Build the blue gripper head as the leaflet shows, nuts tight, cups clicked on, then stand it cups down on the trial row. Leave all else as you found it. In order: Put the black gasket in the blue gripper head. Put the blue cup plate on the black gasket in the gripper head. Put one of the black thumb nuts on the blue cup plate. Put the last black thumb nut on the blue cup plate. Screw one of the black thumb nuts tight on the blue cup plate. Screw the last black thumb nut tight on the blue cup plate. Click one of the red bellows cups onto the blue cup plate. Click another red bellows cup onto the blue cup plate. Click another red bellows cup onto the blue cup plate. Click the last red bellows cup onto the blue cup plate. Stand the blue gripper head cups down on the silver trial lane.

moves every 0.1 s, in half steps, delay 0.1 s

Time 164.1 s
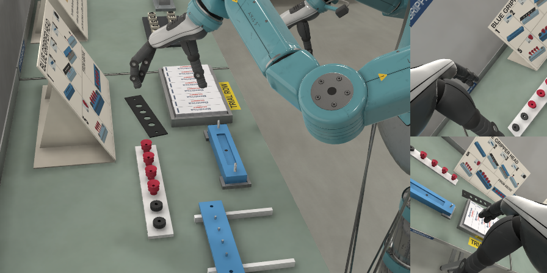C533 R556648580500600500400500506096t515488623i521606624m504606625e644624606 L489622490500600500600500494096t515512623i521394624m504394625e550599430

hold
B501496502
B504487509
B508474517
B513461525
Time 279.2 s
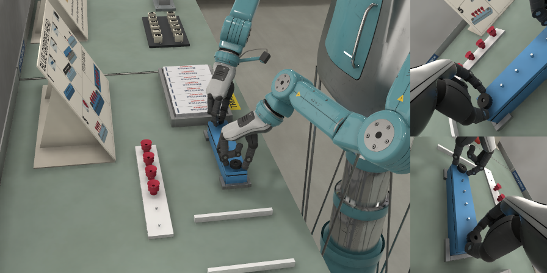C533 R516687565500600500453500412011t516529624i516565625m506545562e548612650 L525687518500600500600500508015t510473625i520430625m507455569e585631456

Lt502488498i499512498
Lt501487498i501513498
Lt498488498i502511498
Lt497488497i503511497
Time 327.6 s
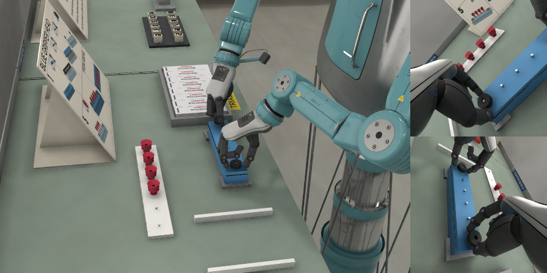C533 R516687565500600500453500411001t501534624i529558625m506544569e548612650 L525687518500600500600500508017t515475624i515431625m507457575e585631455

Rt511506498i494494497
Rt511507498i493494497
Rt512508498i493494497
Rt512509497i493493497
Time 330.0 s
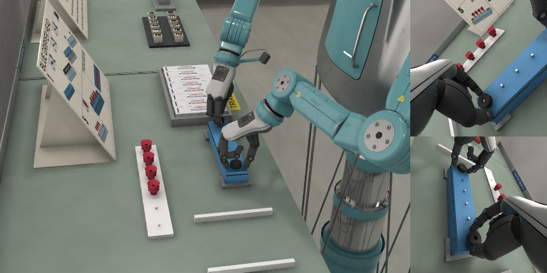C533 R516687565500600500454500411008t507530625i523562625m506544569e548612650 L525687518500600500600500508017t515475624i515431625m507457575e585631455

Rt511511497i495491497
hold
Rt504500499i497501500
Rt503497499i499504500
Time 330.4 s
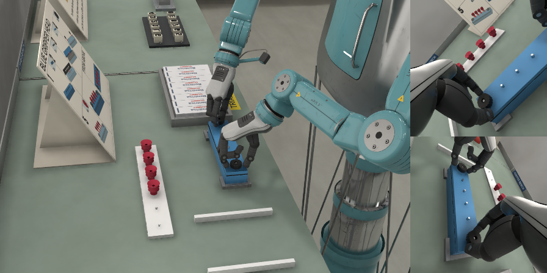C533 R516687565500600500454500411011t515528625i516564625m506544569e548612650 L525687518500600500600500508017t515475624i515431625m507457575e585631455

Rt502496499i499505500
Rt497498500i503504500
Rt489501500i509500500
Rt484505500i515495500
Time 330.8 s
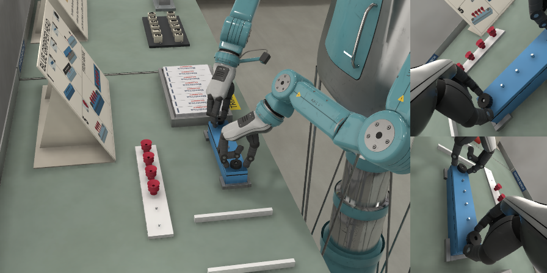C533 R516687565500600500454500411017t515524624i516569625m506544569e548612650 L525687518500600500600500508017t515475624i515431625m507457575e585631455

Rt485508500i514492500
Rt492508500i507492499
Rt501510499i499491498
Rt508511499i494489497
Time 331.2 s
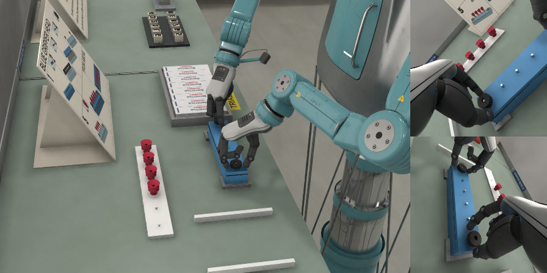C533 R516687565500600500453500411005t499532624i531561625m506544569e548612650 L525687518500600500600500508017t515475624i515431625m507457575e585631455

Rt510508500
hold
Rt510506499i495494498
Rt511507498i494494497
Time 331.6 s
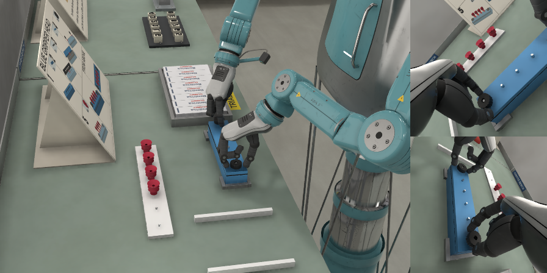C533 R516687565500600500454500411003t502533625i529559624m506544569e548612650 L525687518500600500600500508017t515475624i515431625m507457575e585631455

Rt512507498i493494497
Rt512508497i493494497
Rt512509497i493493497
Rt511510497i494492497
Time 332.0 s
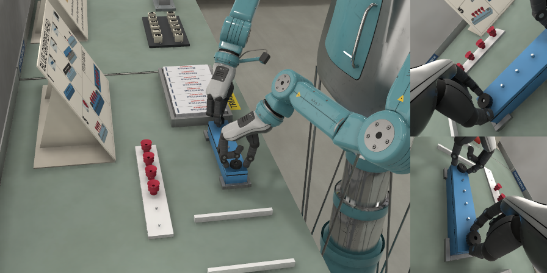C533 R516687565500600500454500411009t508529624i522563625m506544569e548612650 L525687518500600500600500508017t515475624i515431625m507457575e585631455

Rt509511497
Rt505501499i497501500
Rt503498499i498503500
Rt503496499i499505500
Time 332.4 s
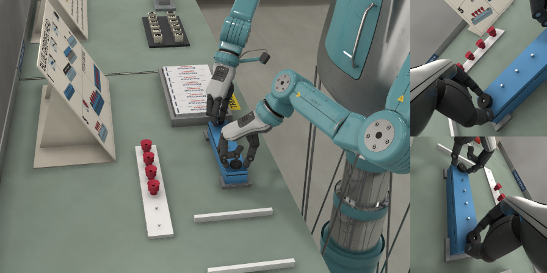C533 R516687565500600500454500411012t515527624i515565625m506544569e548612650 L525687518500600500600500508017t515475624i515431625m507457575e585631455

Rt500497500i501504500
Rt493499500i507502500
Rt485503500i513497500
Rt483507500i515493500
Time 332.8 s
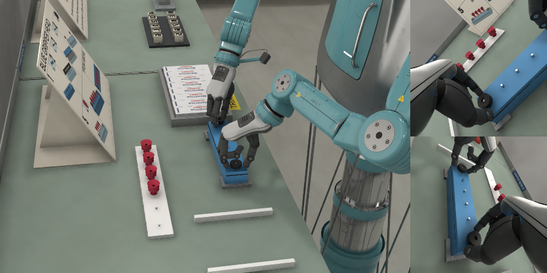C533 R516687565500600500454500411017t513524624i519569625m506544569e548612650 L525687518500600500600500508017t515475624i515431625m507457575e585631455

Rt489509500i510492500
Rt498510500i502491499
Rt506511499i496490498
Rt509511499i494489497
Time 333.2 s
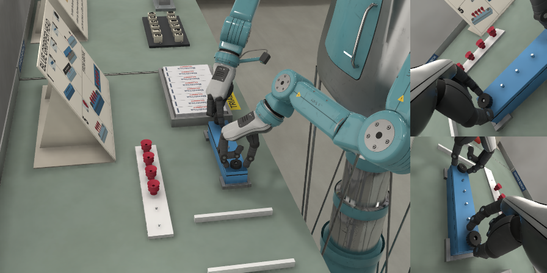C533 R516687565500600500453500411003t500533624i530560625m506544569e548612650 L525687518500600500600500508017t515475624i515431625m507457575e585631455

Rt509507500i495493498
Rt510506500
Rt510507499i494494498
R500502500t511507498i494494497
Rt512508497i493494497
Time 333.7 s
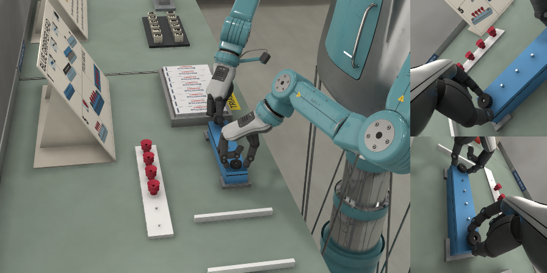C533 R516687565500600500454500411004t503532625i527560625m506544569e548612650 L525687518500600500600500508017t515475624i515431625m507457575e585631455

Rt513509497i494493497
Rt512509497i494492497
Rt511511497i495491497
hold
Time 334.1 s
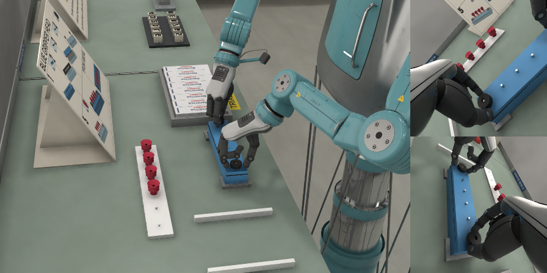C533 R516687565500600500454500411010t511529624i520564625m506544569e548612650 L525687518500600500600500508017t515475624i515431625m507457575e585631455

Rt504500500i498502500
Rt502497499i499505500
Rt501496500
Rt496498500i504503500
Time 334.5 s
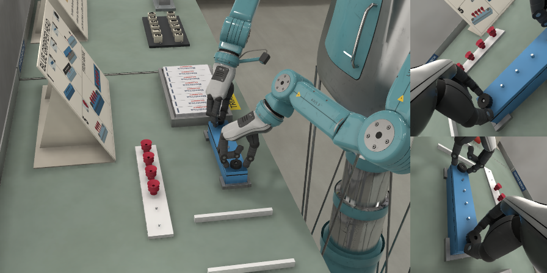C533 R516687565500600500454500411013t516527625i515566625m506544569e548612650 L525687518500600500600500508017t515475624i515431625m507457575e585631455

Rt488501500i510499500
Rt484506500i515495500
Rt485508500i513493500
Rt494509499i506492499
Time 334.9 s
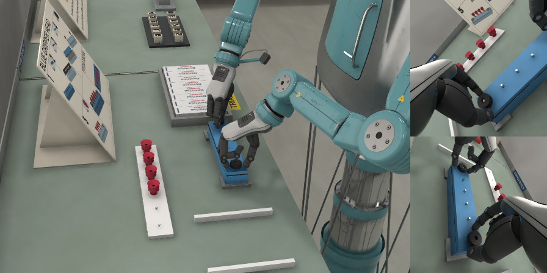C533 R516687565500600500454500411014t506526625i525567625m506544569e548612650 L525687518500600500600500508017t515475624i515431625m507457575e585631455

Rt503510499i498490498
Rt509511498i494488497
Rt510507500i494492498
Rt510506500
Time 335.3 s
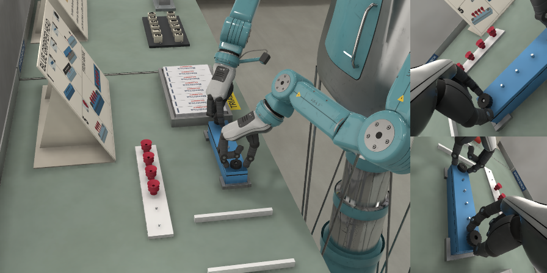C533 R516687565500600500453500411001t500535624i529558624m506544569e548612650 L525687518500600500600500508017t515475624i515431625m507457575e585631455

Rt510506499
Rt511507498i495494497
Rt512507498i494494497
Rt512508498i492494497
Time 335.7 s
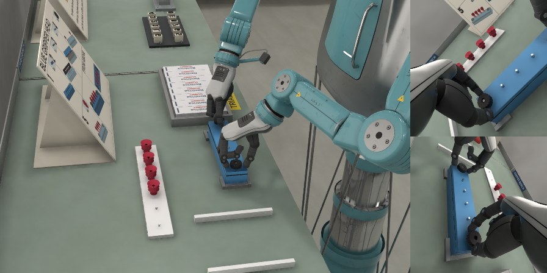C533 R516687565500600500454500411005t503532624i527560625m506544569e548612650 L525687518500600500600500508017t515475624i515431625m507457575e585631455

Rt512509497i493493497
Rt511510497i494491497
Rt510511496
Rt505500499i497501500
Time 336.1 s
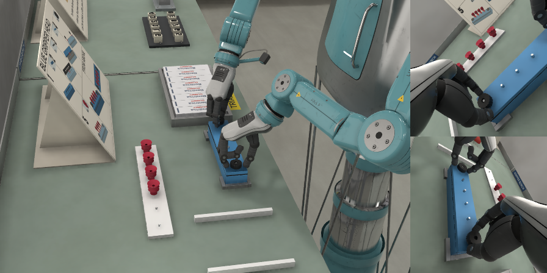C533 R516687565500600500454500411010t512529625i518564625m506544569e548612650 L525687518500600500600500508017t515475624i515431625m507457575e585631455

Rt503498500i499503500
Rt502496500i499505500
Rt498497500i502504500
Rt491500500i508501500
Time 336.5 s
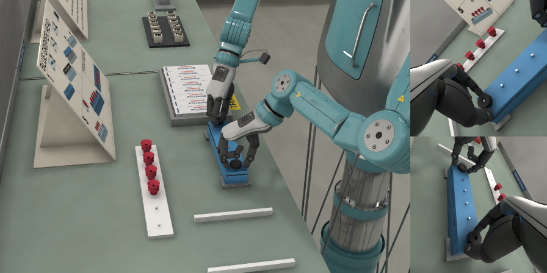C533 R516687565500600500454500411014t517526624i515567625m506544569e548612650 L525687518500600500600500508017t515475624i515431625m507457575e585631455

Rt485504500i514496500
Rt484508500i514493500
Rt491509499i509492499
Rt500510499i501491498
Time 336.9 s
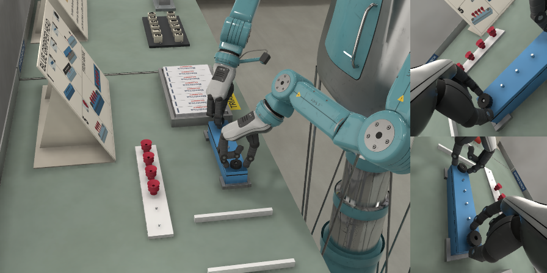C533 R516687565500600500453500411012t503528625i528566625m506544569e548612650 L525687518500600500600500508017t515475624i515431625m507457575e585631455

Rt507511499i495489498
Rt508511499i493489498
Rt509507499i495493498
Rt510507499i495494497
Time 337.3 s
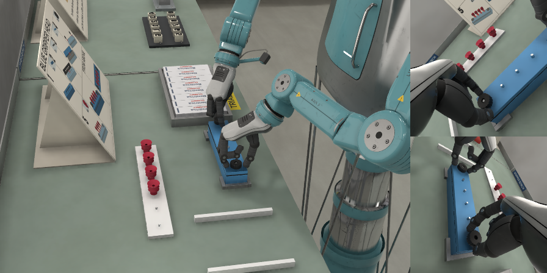C533 R516687565500600500453500411002t501534624i529558625m506544569e548612650 L525687518500600500600500508017t515475624i515431625m507457575e585631455

Rt511507499i495495497
Rt511507498i494495497
Rt511508497i493494497
Rt511509497i493493497
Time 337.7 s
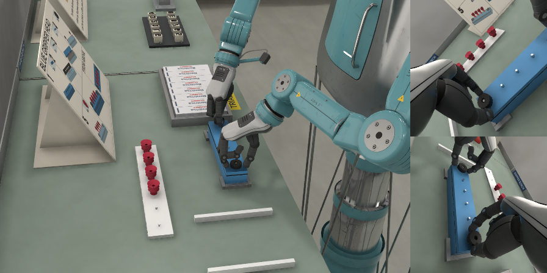C533 R516687565500600500454500411006t505531625i525561625m506544569e548612650 L525687518500600500600500508017t515475624i515431625m507457575e585631455

Rt511510497i494492497
Rt510511497i496491497
hold
Rt503499499i498502500
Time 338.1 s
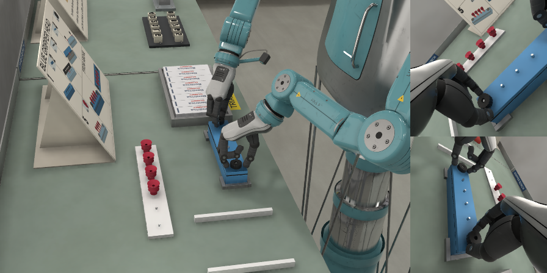C533 R516687565500600500454500411011t514528625i517564625m506544569e548612650 L525687518500600500600500508017t515475624i515431625m507457575e585631455

Rt502496499i499505500
Rt500496499
Rt494498500i505503500
Rt487502500i512498500
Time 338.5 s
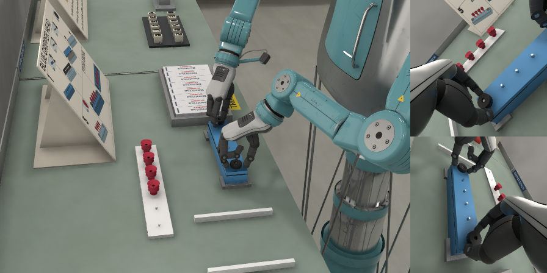C533 R516687565500600500454500411016t517525624i515568625m506544569e548612650 L525687518500600500600500508017t515475624i515431625m507457575e585631455

Rt483507500i515494500
Rt488509500i512492500
Rt496509500i504492499
Rt505510499i497490498
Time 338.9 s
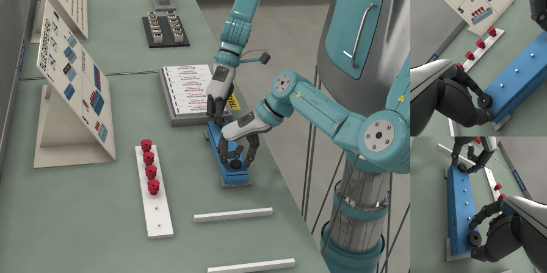C533 R516687565500600500453500411009t500529624i530564625m506544569e548612650 L525687518500600500600500508017t515475624i515431625m507457575e585631455

Rt509511499i494489497
Rt510507500i495492499
Ri495494498
Rt510507499i495494498
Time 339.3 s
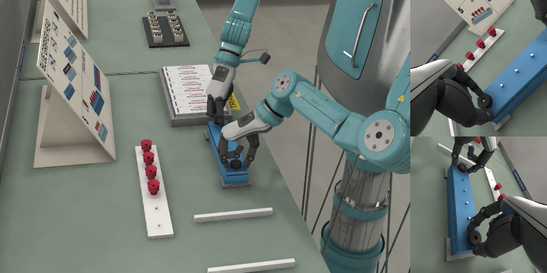C533 R516687565500600500453500411002t502534624i529558625m506544569e548612650 L525687518500600500600500508017t515475624i515431625m507457575e585631455

Rt511507498i494494497
Rt511508498i493494497
Rt512508497i493494497
Rt511509497i493492497
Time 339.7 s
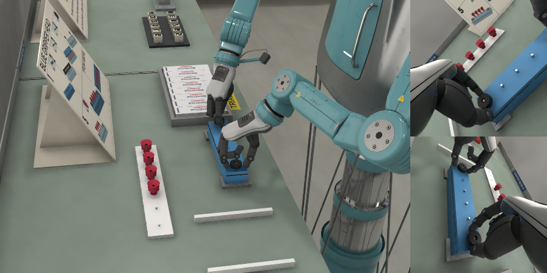C533 R516687565500600500454500411007t506531625i525561625m506544569e548612650 L525687518500600500600500508017t515475624i515431625m507457575e585631455

Rt511511497i495491497
hold
Rt504500500i498501500
Rt502497499i498504500
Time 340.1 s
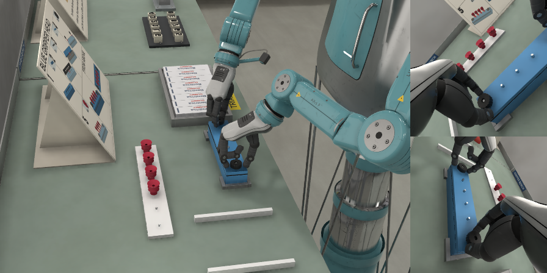C533 R516687565500600500454500411011t515528625i516564625m506544569e548612650 L525687518500600500600500508017t515475624i515431625m507457575e585631455

Rt502496499i499505500
Rt497498499i502503499
Rt490500500i510500500
Rt484505500i515496500
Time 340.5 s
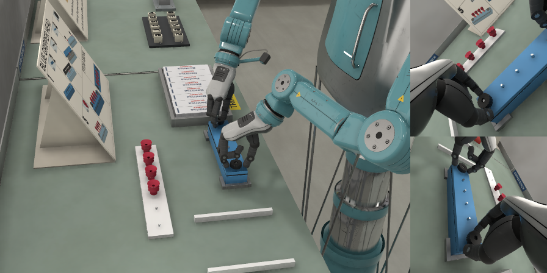C533 R516687565500600500454500411016t516525624i515568625m506544569e548612650 L525687518500600500600500508017t515475624i515431625m507457575e585631455

Rt485508500i514493500
Rt492509500i507492499
Rt501510500i499490499
Rt507511499i494489498
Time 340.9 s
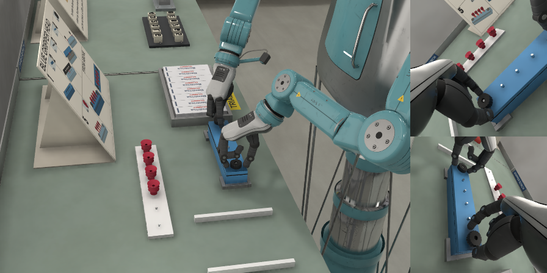C533 R516687565500600500453500411007t499531624i531562625m506544569e548612650 L525687518500600500600500508017t515475624i515431625m507457575e585631455

Rt510508500
Rt510507499
Ri495494497
Rt510507498i494494497
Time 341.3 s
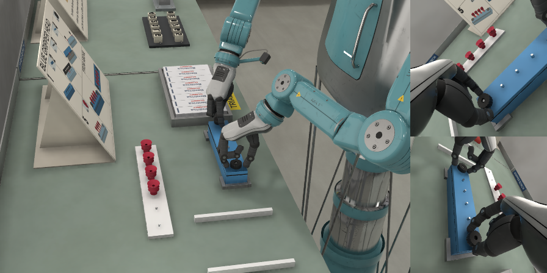C533 R516687565500600500453500411003t502534625i529559625m506544569e548612650 L525687518500600500600500508017t515475624i515431625m507457575e585631455

Rt511507498i493494497
Rt512508497i493494497
Rt512509497i493493497
Rt511510497i494492497
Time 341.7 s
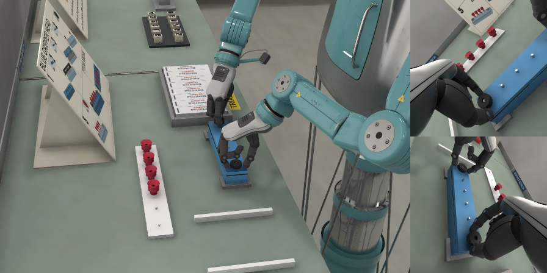C533 R516687565500600500454500411008t507530625i523562625m506544569e548612650 L525687518500600500600500508017t515475624i515431625m507457575e585631455

Rt509511497
Rt505501500i497500500
Rt503498499i498503500
Rt502496500i499505500
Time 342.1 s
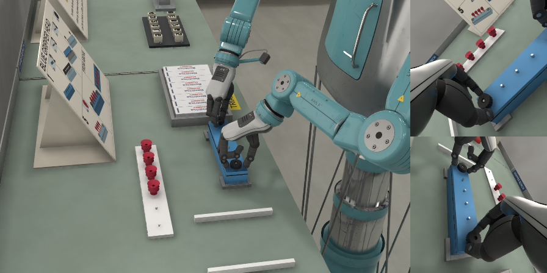C533 R516687565500600500454500411011t515528625i516565625m506544569e548612650 L525687518500600500600500508017t515475624i515431625m507457575e585631455

Rt500497499i501504499
Rt493499500i507502500
Rt486503500i513497500
Rt483507500i515493500
